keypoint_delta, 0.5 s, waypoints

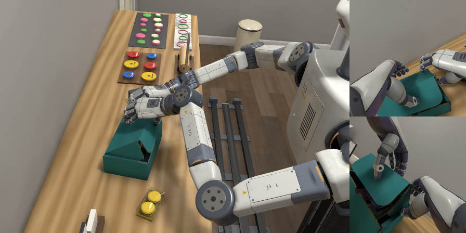R -77 779 986, -56 75 -36, -69 -66 -30, 45, tips 15 16 125, 21 73 125, 4 79 125, -12 78 121, -27 81 110. L -60 738 908, -22 93 30, 96 26 -11, 78, tips 16 2 124, 21 -92 125, 4 -91 125, -12 -92 122, -27 -90 109. Camera 893, 4 62 78, 100 -7 0

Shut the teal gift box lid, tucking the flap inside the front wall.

R498503500506506504495497500t500495499i500505500r500500500l500500500 L510537498467495505504495497t498492501m500500500r500500500l499496498
